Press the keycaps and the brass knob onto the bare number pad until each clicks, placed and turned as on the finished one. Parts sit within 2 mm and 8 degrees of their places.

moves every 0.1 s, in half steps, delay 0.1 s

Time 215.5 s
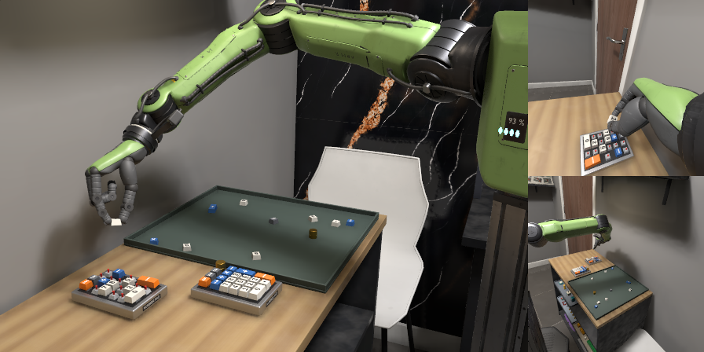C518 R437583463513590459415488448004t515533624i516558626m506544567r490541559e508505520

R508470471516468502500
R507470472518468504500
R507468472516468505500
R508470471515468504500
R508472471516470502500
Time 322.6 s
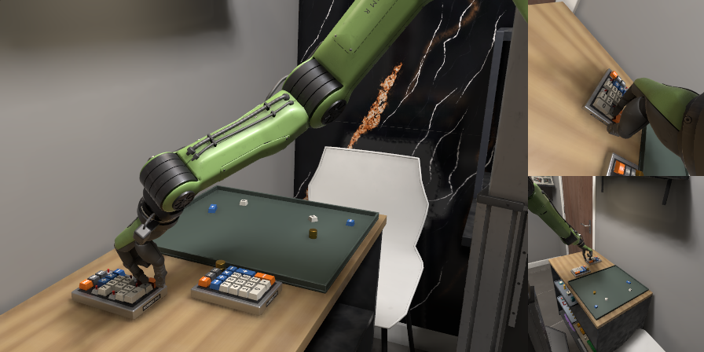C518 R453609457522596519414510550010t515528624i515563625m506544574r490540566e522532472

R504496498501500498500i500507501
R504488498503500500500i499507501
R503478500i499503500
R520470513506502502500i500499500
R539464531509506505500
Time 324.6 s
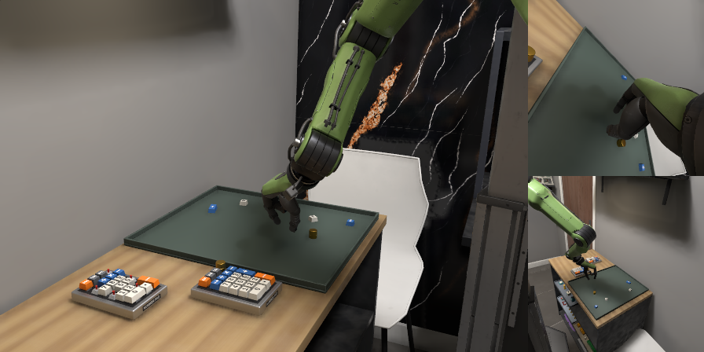C518 R514605510517595527429493570016t515526624i515568626m506544575r490540566e551511524

R569524574490516503500
R556528559489516501500
R540526539492512501500
R522516520494506501500
hold
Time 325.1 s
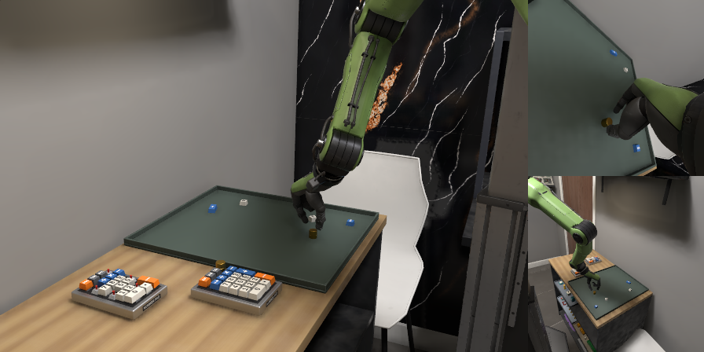C518 R528611525519597517439498579016t515526624i515568626m506544575r490540566e559504530

R500502500500500500500
hold
hold
R500506500
R500512500
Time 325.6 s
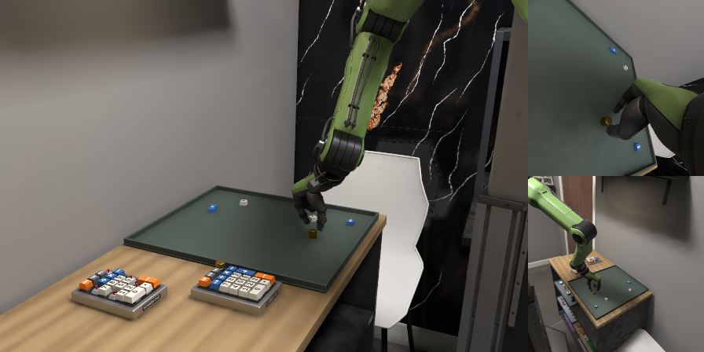C518 R529611525519597516439499579016t515526624i515568626m506544575r490540566e560504531

R501516498500500497500
R500518497
R498514499
R500510500500502500500
hold
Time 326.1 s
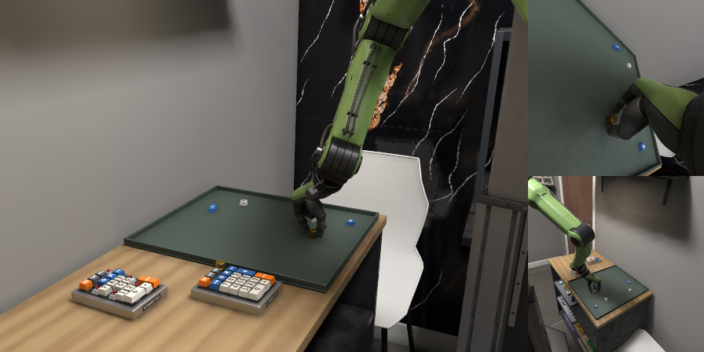C518 R529615525520597516439500579016t515526624i515568626m506544575r490540566e561507529

hold
hold
Rt500505500i500494500
hold
Rt500505500i500493500
Rt500504500i500493500
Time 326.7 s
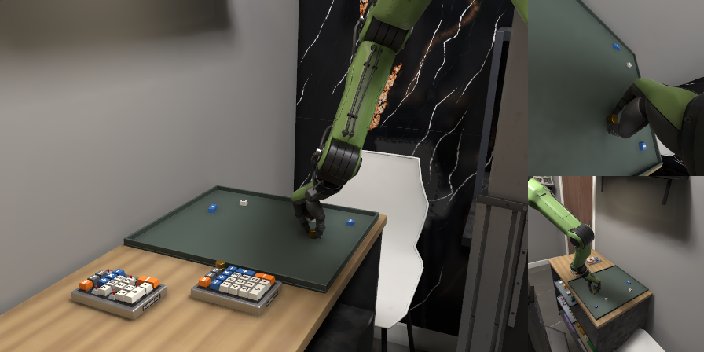C518 R529616525520597516440500580009t515529624i516563626m506544575r490540566e562508528

Rt500504500i500493500
Rt500501500i500497499
Rt500505498i501493497m500500499r500500499
Rt501508498i502491497m501500497r500500497
Ri501493498
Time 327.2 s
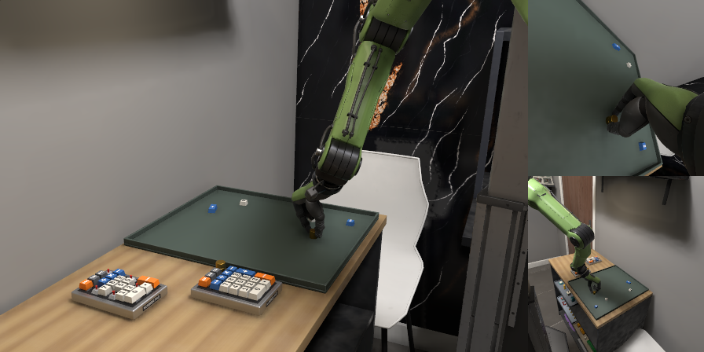C518 R529616525520597516439500580007t515530625i516559626m506544574r490540565e562508528

Rt501510498i501492498m500500497r500500497
Rt501509498m500500497r500500497
Rm500500497
Rt501508498m500500497r500500497
hold
Rm500500497r500501498
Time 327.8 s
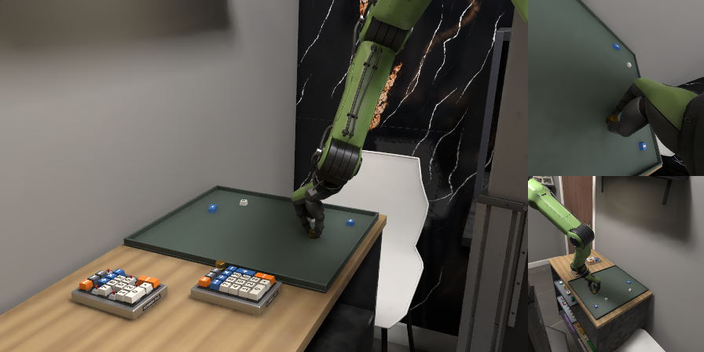C518 R529616525520597516440500580006t515531625i516560626m506544569r490541560e562508528

hold
hold
R500492500m500500498r499501499
R500486500
R500480500502498501500
R497478498502496501500
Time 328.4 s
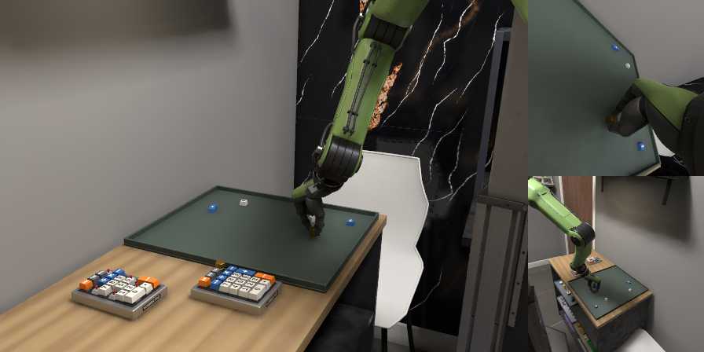C518 R529614525520597516439499579006t515531625i516560626m507544565r489542558e561506529

R479474488508492499500
R456472475514488498500
R430478463517484498500
R413488455517484498500
R406498451514486498500
